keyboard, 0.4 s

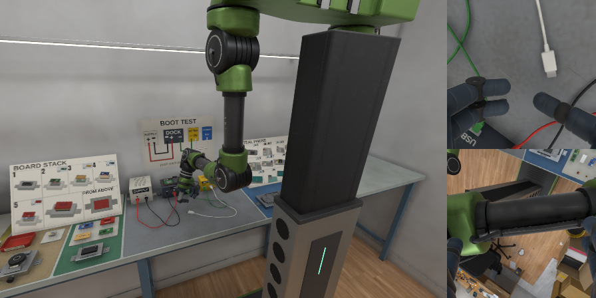R 549 -38 950, -27 91 -32, 61 42 67, 126, tips 0 -75 146, 12 74 147, -12 74 147. L -155 617 894, 14 97 19, -60 23 -76, 22, tips 0 20 129, 12 -19 131, -12 -19 131. Base. Camera 1525, 1 35 94, 100 -2 0

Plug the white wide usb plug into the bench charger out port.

L> d5 f8 s17 i2 q6 l1
